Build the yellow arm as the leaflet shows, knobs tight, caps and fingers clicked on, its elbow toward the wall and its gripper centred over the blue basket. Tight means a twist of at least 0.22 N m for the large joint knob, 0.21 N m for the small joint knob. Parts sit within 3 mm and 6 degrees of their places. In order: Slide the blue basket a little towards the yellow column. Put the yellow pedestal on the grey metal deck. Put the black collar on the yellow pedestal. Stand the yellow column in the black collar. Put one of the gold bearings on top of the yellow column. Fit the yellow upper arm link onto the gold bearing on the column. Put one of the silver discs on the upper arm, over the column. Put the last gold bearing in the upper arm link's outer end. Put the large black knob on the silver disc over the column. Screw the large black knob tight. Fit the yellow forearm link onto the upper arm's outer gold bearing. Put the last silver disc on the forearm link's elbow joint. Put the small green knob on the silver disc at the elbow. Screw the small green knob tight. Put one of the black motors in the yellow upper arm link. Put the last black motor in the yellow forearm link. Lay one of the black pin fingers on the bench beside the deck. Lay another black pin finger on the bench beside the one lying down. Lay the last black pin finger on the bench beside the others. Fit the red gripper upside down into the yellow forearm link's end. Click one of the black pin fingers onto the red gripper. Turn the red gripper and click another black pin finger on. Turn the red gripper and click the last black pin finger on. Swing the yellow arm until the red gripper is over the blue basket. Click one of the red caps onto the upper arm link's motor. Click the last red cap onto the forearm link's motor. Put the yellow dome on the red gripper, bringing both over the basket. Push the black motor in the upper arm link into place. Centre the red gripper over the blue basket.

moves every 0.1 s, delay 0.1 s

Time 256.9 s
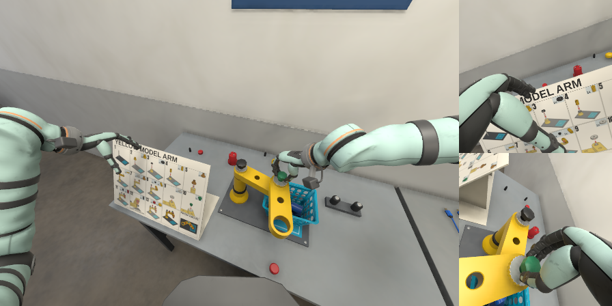C544 R541595320501600498447502585020t512524604i521555605m506557605e617522274 L427583328542591495488500401081t513510603i518411604m503410605e386598262 E502540

R499498500501545499500t503518494i498491498m499489496
R499498500501544499500t502517495i498492498
R500498500501544499500t502517495m499490497e454479524
R500498500500541499500t502513496i499494498m500492497
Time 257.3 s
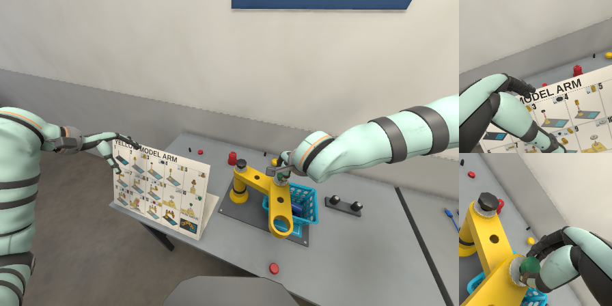C544 R541595321499600499521501598021t513523604i520555605m505557605e604516284 L427583328542591495488500401081t513510603i518411604m503410605e386598262 E502540

R500498500500525499500t501505499i500498499m500497499
R501498499501507499500t501500500i500501500m500501500
R501498499501498500500t501499500i500502500m500501500
R501499499500494500500t501499500i500502500m500502500
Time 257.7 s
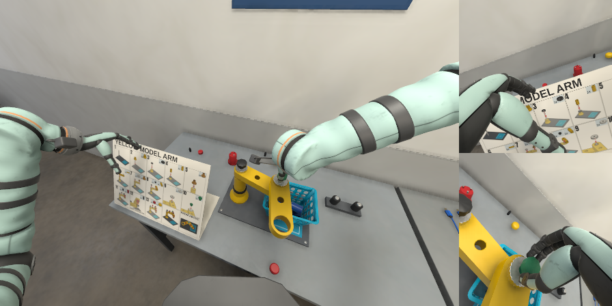C544 R541594321500600500548500588023t512521604i520556605m505558605e592511289 L427583328542591495488500401081t513510603i518411604m503410605e387598262 E502540

R501499499500480500500t500498500i500502500m500502500
R501499498500465500500t500497500i500503500m500503500
R502499498500458500500e543520479
R502499498500457501500m500501500
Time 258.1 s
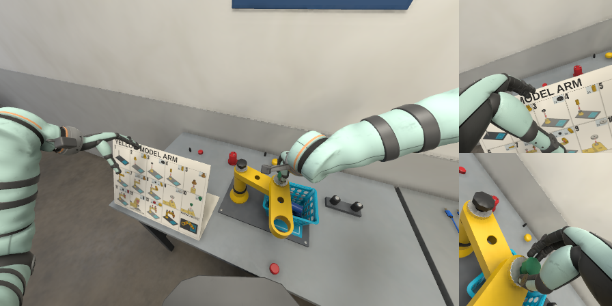C544 R541595321500600499512501599029t513519604i520559605m505561605e602515285 L427583328542591495488500401081t513510603i518411604m503410605e387598262 E502540

R502498497500456501500i500501500
R502499498500456501500
R501499499500457501500
R501499499500458501500
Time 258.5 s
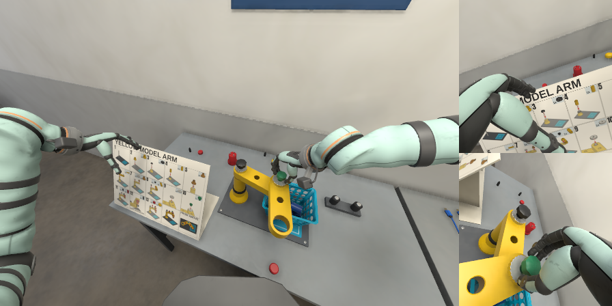C544 R541595320501600499448502585031t513518604i520560605m505562605e616522275 L427583328542591495488500401081t513510603i518411604m503410605e386598262 E502540

R501498500501458501500i500501501
R501498500501458501500e505516502
R501498500500458501500
R501498499499457501500i500498500m500499500
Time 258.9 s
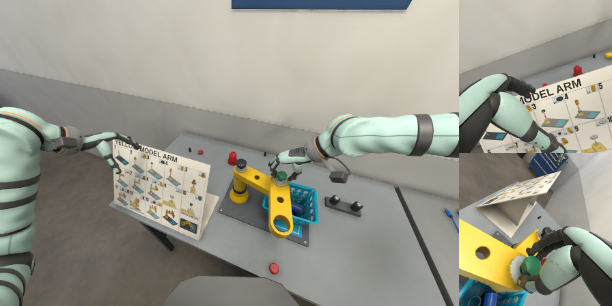C544 R542595321502600500407502538031t513518604i520562606m505562605e619526273 L427583328542591495488500401081t513510603i518411604m503410605e386598262 E502540

R500498499500470502500t500504501i500493500m500495500
R499498499500490502500m500495500
R500498498499502500500t500504500m500495500
R500498498500505500500i499497499m500499499
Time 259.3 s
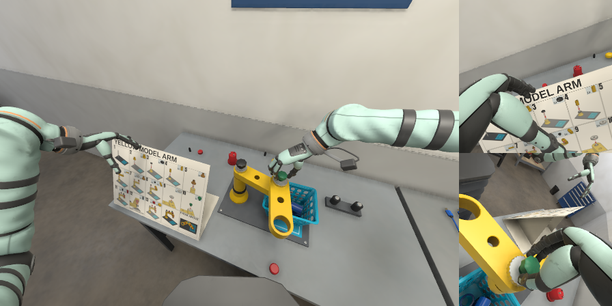C544 R542594320500600500400500505024t513520605i520557606m505558606e619532276 L427582328542591495488500401081t513510603i518411604m503410605e386598261 E502540

R501499498500517500500t501510497i499493498m500495498
R501500499500533499500t502518495i498490497m500492497
R500499499500541499500t503520494i498490497m500490497
R500498498500542500500i498489497m499489496
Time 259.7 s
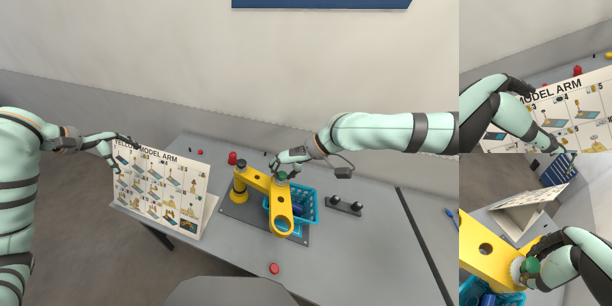C544 R542595321501600500408501540021t512523604i520555605m505558605e620529274 L427582328542591495488500401081t513510603i518411604m503410605e386598262 E502540

R500499498500542501500
R499499499500543501500t503517495i499489497
R500498500501544500500t503515495i499490497m500491497e485490515
R500498500501544500500t502514496i499491497
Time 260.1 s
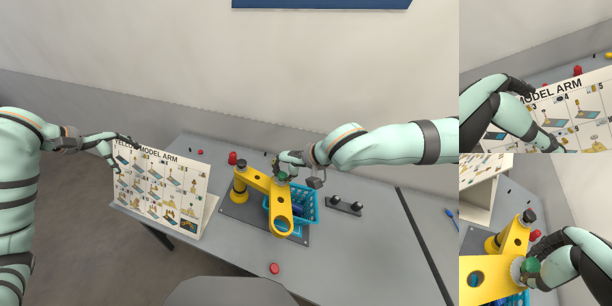C544 R541595320500600498451501587020t512523604i520555606m505557605e618523273 L427582328542591495488500401081t513510603i518411604m503410605e386598262 E502540

R500498500501544500500t502513497i498492498m500493498
R500498500500544499500t502512497i498493498
R500498500501533499500t502511497m500494498
R500498499501515499500i499494498
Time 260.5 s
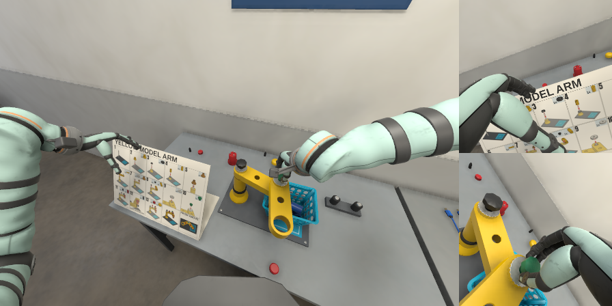C544 R541595321499600499512501599021t512522604i520555606m505557605e606517283 L427583328542591495488500401081t513510603i518411604m503410605e386598262 E502540

Rt502510497
Rm500495498
Rt502512497m500494498
R501498499500512500500t502514496i499493498m500493497
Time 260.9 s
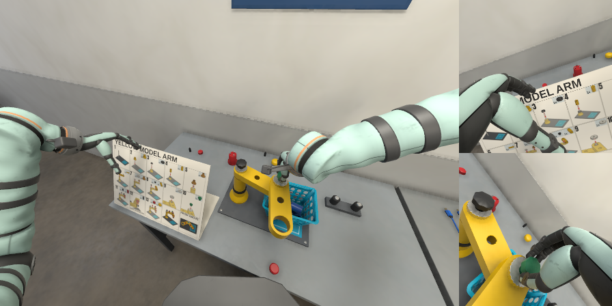C544 R541595321499600500520501598021t512522604i520554605m505557605e601516285 L427583328542591495488500401081t513510603i518411604m503410605e386598262 E502540

R501498499500529500500t502515496i499492498m500492497
R500498500500527499500t501507498i499496499m500496499
R500498499500511499500t500499500i499500500m500501500
R501498499500499500500i500501500
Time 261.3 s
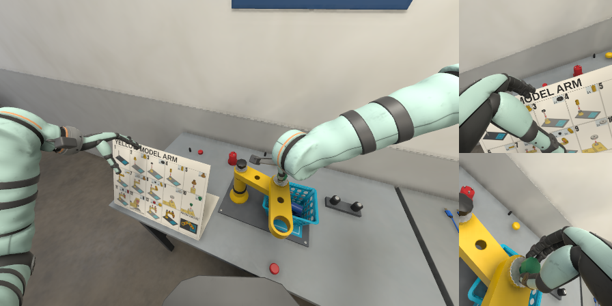C544 R541595321500600499549501587022t512521604i520554605m505557605e593511289 L427583328542591495488500401081t513510603i518411604m503410605e387598262 E502540

R502499499500496500500t501499500i500502500m500502500
R502499498500485500500t501498500i500503500m500502500
R501499498500469500500t500497500i500504500m500503500e533516488
R501499498501459501500t500497500
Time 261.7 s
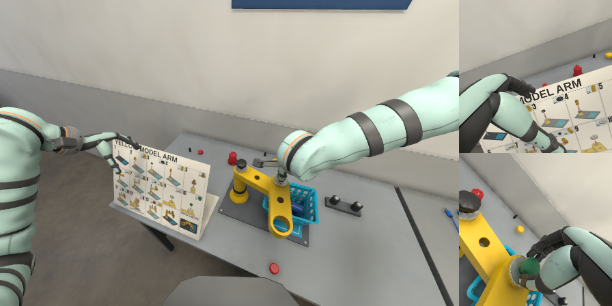C544 R541595321500600499532501595027t512519604i520557605m505560605e596513288 L427583328542591495488500401081t513510603i518411604m503410605e387598262 E502540

R502498498501456501500t500499500i500503500
R502498497500456501500
R502499498500456501500e527510475
R501499499500457501500
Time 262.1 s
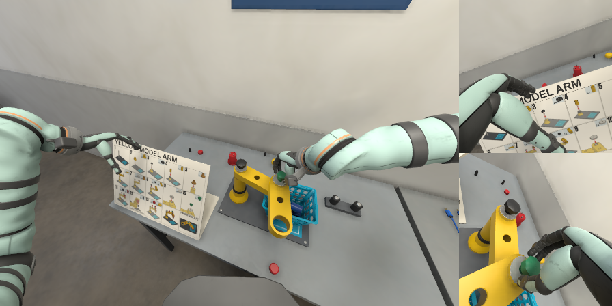C544 R541595320500600499468501595031t512517604i520561605m505562605e612522279 L427583328542591495488500401081t513510603i518411604m503410605e386598262 E502540

R501499498500457501500
R501499499500458501500
R501498501501459501500e507518501
R502498501501458501500
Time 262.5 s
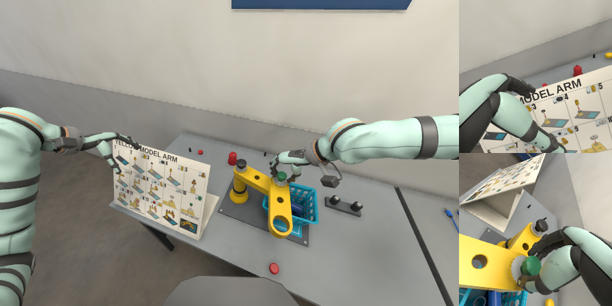C544 R541595320501600499417501556031t512518604i520561605m505562605e618523272 L427583328542591495488500401081t513510603i518411604m503410605e386598262 E502540

R502498499500457501500
R500498499500465502500t500505500i500494500m500495500
R499498499
R499499498499499500500t500505500i500495500m500495500
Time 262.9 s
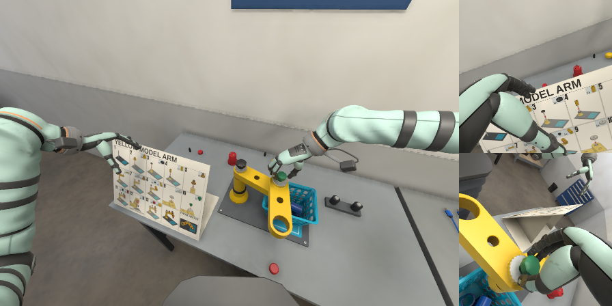C544 R542595321500600501400500507029t512519604i520560606m505561605e619533276 L427583328542591495488500401081t513510603i518411604m503410605e386598262 E502540

R500499498500504500500i499497499m500498499
R501499498500513500500t502516495i499491497m500492497
R501499499500528499500t503527489i498487495m500487494
R501499499500539499500i498487496
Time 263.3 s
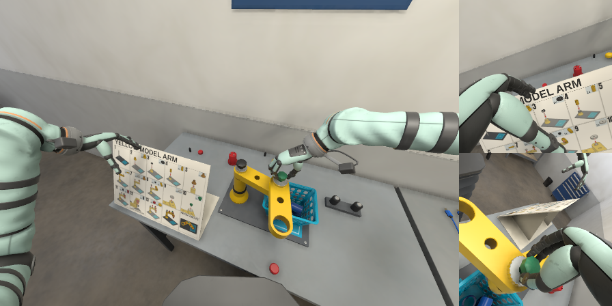C544 R542595321501600500402501520021t512523604i520555605m505557605e620532275 L427583328542591495488500401081t513510603i518411604m503410605e386598262 E502540

R500498498500542500500t504525491i498487496m499486495
R499498498500542500500t504523491m499487495e493482499
R499499499500543500500t504521492i498488496
R499498500501544500500t504519493i498489497m499489496
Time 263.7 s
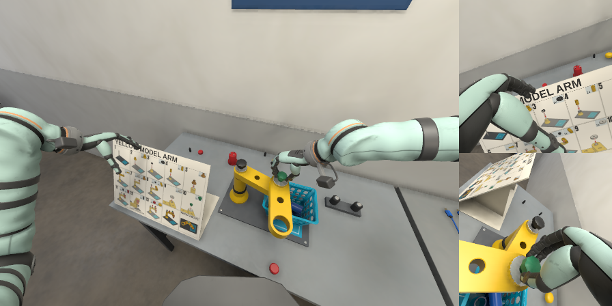C544 R541595320501600499433502574020t512524604i521555605m505557605e619524272 L427583328542591495488500401081t513510603i518411604m503410605e386598262 E502540

R500498500501544500500t504518495i498491498m499490497
R500498500501544500500t503517495m500491497
R499498500501544500500t502516495e464482526
R499499500500544499500t502515496i499492498m500493498
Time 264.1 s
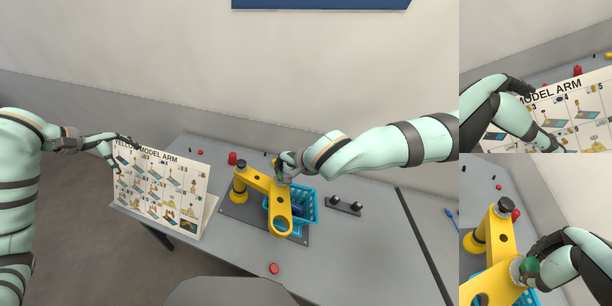C544 R541595321499600499485501599021t513523604i520555605m505557605e611520280 L427583328542591495488500401081t513510603i518411604m503410605e386598262 E502540

R500499500500544499500t503514496i499493498
R500498500501537499500t502509498i499496499m500496499
Rt501502500i500499500m500499500
R501499500500502499500t501500500i500501500m500501500
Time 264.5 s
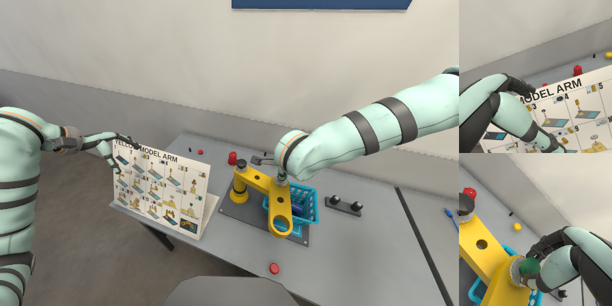C544 R541595321499600500548501588022t510522604i520555605m505557605e594512288 L427583328542591495488500401081t513510603i518411604m503410605e387598262 E502540

R502499499500496499500t502499500i500502500
R501499499500490500500t502499500i500503500m500502500
R500499498500474500500t501498500i500503500m500502500
R501499498500461500500t501497500i500504500m500503500
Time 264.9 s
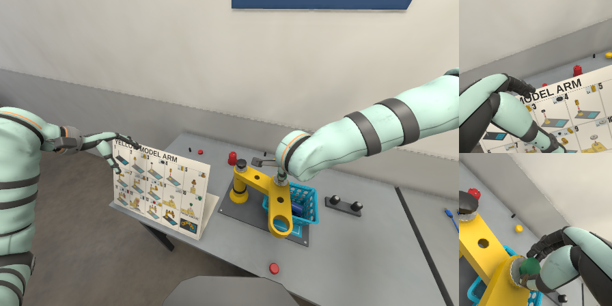C544 R541595321500600499536501593026t512520604i520558605m505559606e594512288 L427583328542591495488500401081t513510603i518411604m503410605e386598262 E502540

R503499498500457500500
R503499497500456501500m500501500e538518474
R502499498500456501500
R501498498500456501500
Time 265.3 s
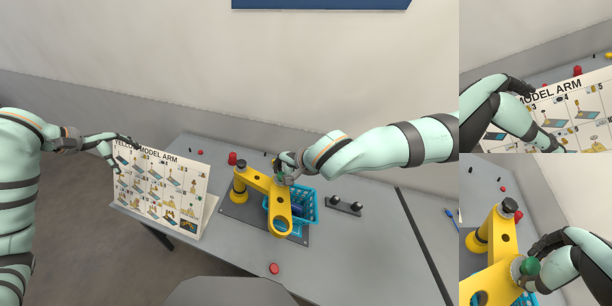C544 R541595321501600499472501596031t512517604i520561605m505562606e611521279 L427583328542591495488500401081t513510603i518411604m503410605e386598262 E502540

R501499498500457501500
R501499499500458501500
R501498501500459501500e507512498
R501498501500459501500
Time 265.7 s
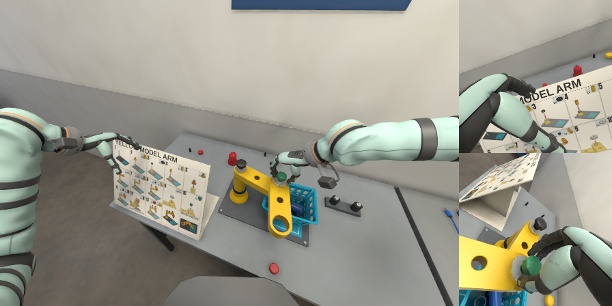C544 R541595320501600499424502565031t512517604i520561605m505562606e618524273 L427583328542591495488500401081t513510603i518411604m503410605e386598262 E502540

R502498500500457501500
R501497499500460502500
R499498498500476502500
hold
